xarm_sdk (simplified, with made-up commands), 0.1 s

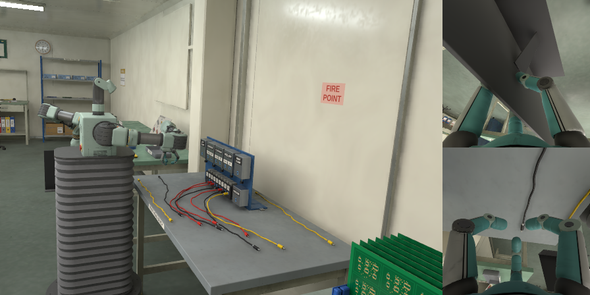R 444 69 119, 7 14 -99, -92 40 0, 34, tips 0 -25 133, 22 13 133, -21 13 133. L -64 678 51, -2 25 -97, 3 -97 -25, 0, tips 0 7 146, 5 -6 146, -4 -6 145. Base. Camera -179 -2113 650, 40 90 -18, 91 -40 6
right.set_servo_cartesian([443.8, 68.9, 119.4, -179.8, 9.1, -113.3])
right.set_gripper_position(203)
right.move_thumb(0.0, -25.1, 132.6)
right.move_index(21.6, 12.6, 132.7)
right.move_middle(-21.4, 12.6, 132.6)
left.set_servo_cartesian([-64.0, 677.8, 50.9, -165.3, 0.4, 2.1])
left.set_gripper_position(0)
left.move_thumb(0.0, 6.8, 146.5)
left.move_index(4.7, -6.1, 146.3)
left.move_middle(-4.3, -6.3, 145.2)
base.move(0.0, 0.0, 0.0)

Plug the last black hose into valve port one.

right.set_servo_cartesian([428.5, 104.3, 121.1, -180.0, 7.9, -102.3])
right.set_gripper_position(204)
right.move_thumb(0.0, -25.9, 133.0)
right.move_index(21.2, 12.3, 132.7)
right.move_middle(-21.6, 13.0, 132.5)
left.set_servo_cartesian([-64.1, 677.0, 54.6, -165.1, 0.5, 2.1])
left.set_gripper_position(343)
left.move_thumb(0.0, -30.7, 114.1)
left.move_index(-35.4, 20.8, 97.1)
left.move_middle(33.6, 19.7, 99.0)
base.move(0.0, 0.1, 0.0)
